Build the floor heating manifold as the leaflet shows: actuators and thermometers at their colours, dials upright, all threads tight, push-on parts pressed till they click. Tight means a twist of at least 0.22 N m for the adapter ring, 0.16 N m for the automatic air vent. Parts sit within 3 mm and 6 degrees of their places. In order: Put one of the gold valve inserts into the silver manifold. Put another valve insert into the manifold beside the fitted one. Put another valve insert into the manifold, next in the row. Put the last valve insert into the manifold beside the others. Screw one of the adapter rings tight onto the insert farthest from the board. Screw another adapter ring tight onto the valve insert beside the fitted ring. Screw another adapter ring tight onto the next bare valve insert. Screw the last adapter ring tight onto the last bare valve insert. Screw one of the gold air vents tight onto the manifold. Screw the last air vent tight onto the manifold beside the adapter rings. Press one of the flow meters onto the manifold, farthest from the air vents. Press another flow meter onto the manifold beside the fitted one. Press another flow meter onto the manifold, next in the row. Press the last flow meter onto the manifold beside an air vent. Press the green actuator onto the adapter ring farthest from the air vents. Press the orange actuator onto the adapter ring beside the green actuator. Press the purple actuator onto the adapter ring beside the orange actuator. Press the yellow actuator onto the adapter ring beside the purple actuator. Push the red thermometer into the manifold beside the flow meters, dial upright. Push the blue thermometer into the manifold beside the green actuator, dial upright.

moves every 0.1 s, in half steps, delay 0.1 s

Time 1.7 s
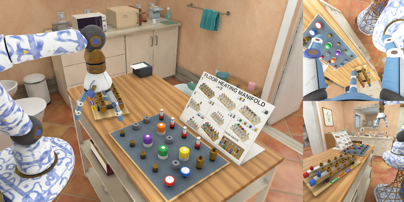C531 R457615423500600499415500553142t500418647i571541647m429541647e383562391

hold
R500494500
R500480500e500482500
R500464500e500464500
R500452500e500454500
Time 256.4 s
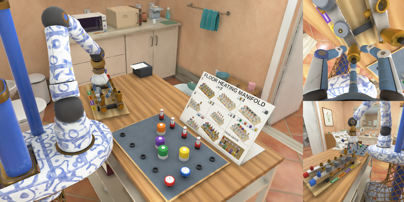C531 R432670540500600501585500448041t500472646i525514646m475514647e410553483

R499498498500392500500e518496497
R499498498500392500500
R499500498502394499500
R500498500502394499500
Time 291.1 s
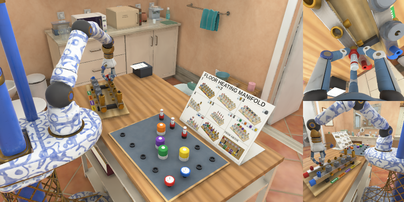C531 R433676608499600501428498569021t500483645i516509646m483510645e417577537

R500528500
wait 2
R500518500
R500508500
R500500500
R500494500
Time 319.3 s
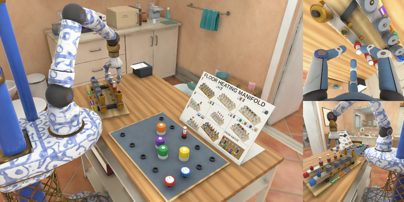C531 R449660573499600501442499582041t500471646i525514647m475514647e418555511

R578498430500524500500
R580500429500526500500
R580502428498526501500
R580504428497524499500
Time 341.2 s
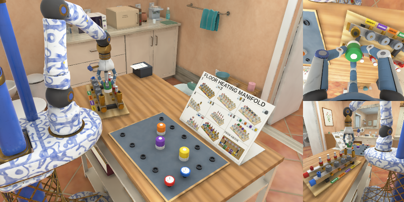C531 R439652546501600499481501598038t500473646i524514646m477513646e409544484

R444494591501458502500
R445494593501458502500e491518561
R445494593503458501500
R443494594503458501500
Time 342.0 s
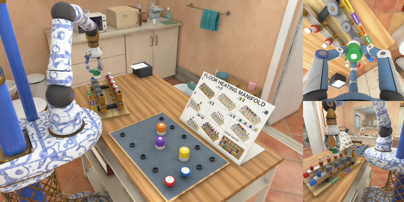C531 R417650586501600499427501568038t500473646i524514646m477513646e407553511

R459528569503480501500
R474538546
R486538526503498501500
R495524510
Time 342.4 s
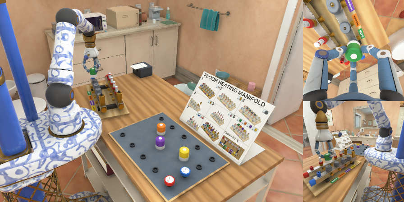C531 R409657599500600500419501558038t500473646i524514646m477513646e406562523

hold
hold
hold
R505508502498500501500
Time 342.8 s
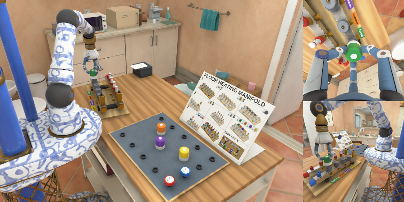C531 R409659600500600500419500558038t500473646i524514646m477513646e406563525

R506516504
R505522502
R502520499
R499518498
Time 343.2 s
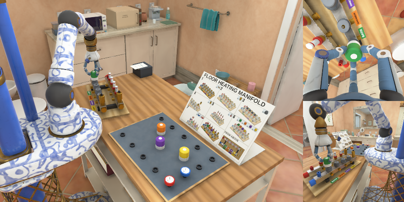C531 R410662600500600499419500558038t500473646i524514646m477513646e407565527

R500514500
hold
hold
hold
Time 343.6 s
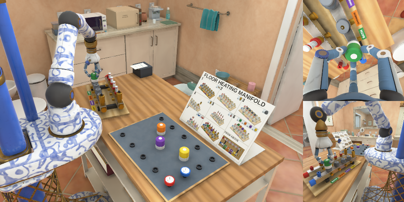C531 R410665600500600499419500558038t500473646i524514646m477513646e407566528

R500500500i479490490m520490490
R500504500t500516493i477489489m522489489
R500508500t500517493m523489489
R500512500
R500514500i477488488
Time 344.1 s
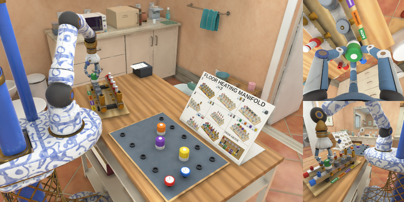C531 R410666600500600499419500558037t500474646i524514646m477513646e407566528

R500520500
R500524500
R500526500i479487490m523487488
R500526500
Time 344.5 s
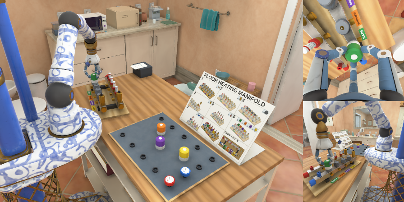C531 R410667600500600500419500558037t500474645i524514645m478513646e407566528

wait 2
R500518500
R500508500
R500500500
R500494500
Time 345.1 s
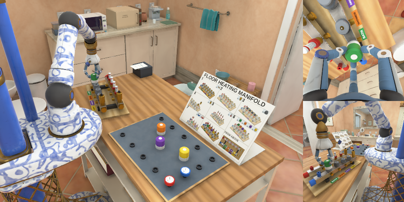C531 R410667600500600500419500558037t500474645i524514645m478513646e407566528

R500492500
hold
R500494500500500500500
hold
Rt500513495i483490493m518490492
Rt500504499i494497498m506497498
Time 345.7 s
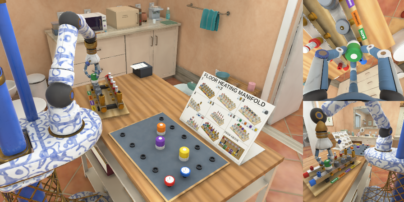C531 R410666600500600499419501558038t500473646i524514646m477513646e407566528

Rt500499500i500501500m499500500
Rt500499500i501501500m499501500
Rt500499499i501501499m499501499
Rt500498499i501501499m498501499
Rt500495500i504502500m494503500
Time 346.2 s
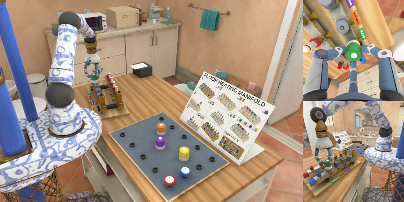C531 R410666600500600499419500558042t500471646i526515646m476514646e407566528

Rt500494501i505503501
Ri503502501m496503501
Rm498502500
Rm499501500
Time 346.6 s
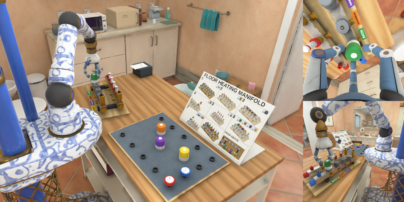C531 R410666600500600499419500558053t500465646i530518647m470517647e407566528

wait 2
R502474499e493492492
R503448497500504500500t500498500i502501500m498501500
R509438484500510500500
R520440467500516500500
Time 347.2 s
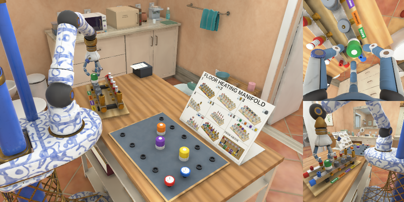C531 R410660600500600499419500559055t500465646i531518647m469518646e406564526

R534456447500520500500
R544472428498522501500
R552492416497524499500
R557504413497526499500
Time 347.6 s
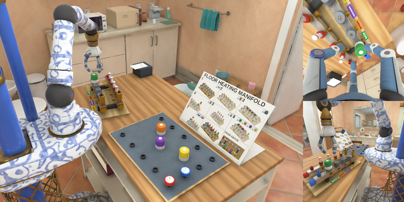C531 R416651589500600500428500570058t500463646i532519647m468519646e407556515

R561510413497526499500
R564514414498526501500
R567514417500526500500
R571514420499526498500
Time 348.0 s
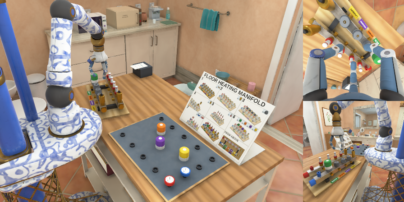C531 R429653571499600500443500582058t500463646i532519647m468519646e410549503

R573514421497526499500
R576514424497526499500
R579514426497526499500
R577514426499526498500
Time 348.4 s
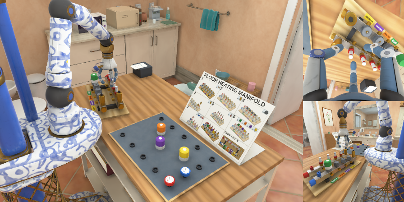C531 R444656553500600500460500592058t500463646i532519647m468518646e413546494

R578514428499526498500
R580514429499526498500
R581514431500526500500
R582514433500526500500e522506507
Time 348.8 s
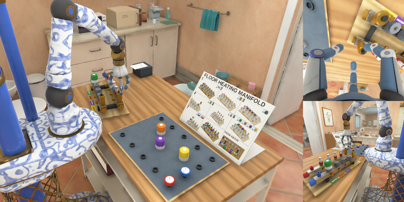C531 R460659537500600500478500598058t500463646i532519647m468518646e416546490

R584514432499526498500
R584514434497526499500
R584514434499526498500
R584516434499526498500
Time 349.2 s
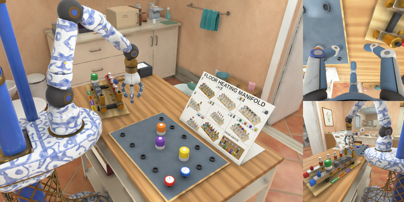C531 R478662523499600500498500600058t500463646i532519647m468518646e423548492

R584514434499526498500
R585516436499526498500
R585520436499526498500
R583526437499526498500
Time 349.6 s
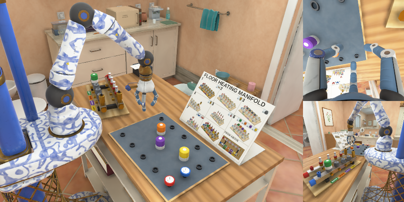C531 R495665508500600500517500599058t500463646i532519647m468519646e433552494

R571534446500522500500
R559542457502516499500
R541546472501508497500
R522542483
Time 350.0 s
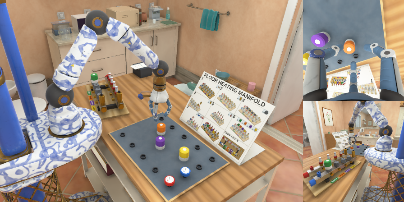C531 R511672496499600500532500595058t500463646i532519647m468519646e447559495

R508526493
hold
hold
hold
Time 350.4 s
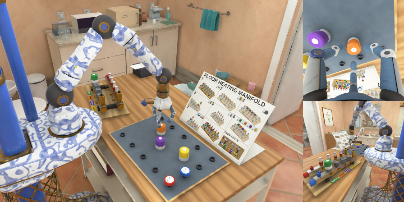C531 R514678494500600500533500594058t500463646i532519647m468518646e452562495

hold
R498508501
R496518501
R498524501
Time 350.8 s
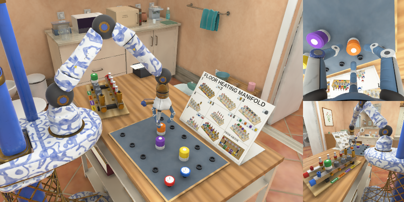C531 R513679494500600500533500594058t500463646i532519647m468518646e452562495

R500528500500502500500
R500526500
R500520500
R500510500
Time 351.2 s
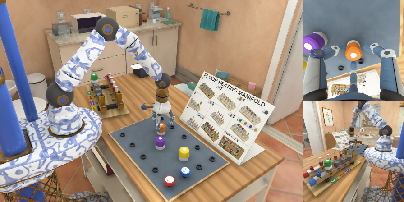C531 R513685494500600500534500594058t500463646i532519647m468518646e455565496

hold
R500500500
Rt500505500i496497500m504498500
hold
Rt500505500i496498500m504498500
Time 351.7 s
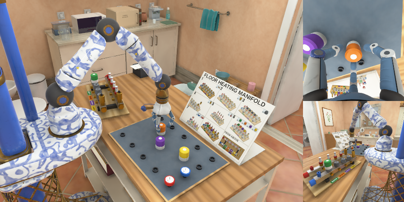C531 R513686494500600500534500594054t500465646i531518647m469518646e455566496

Rt500505500i496498500m504498500
Rt500505500i496498500m504498500
Rt500505500i496498500m504498500
Rt500505500i496498500m504498500
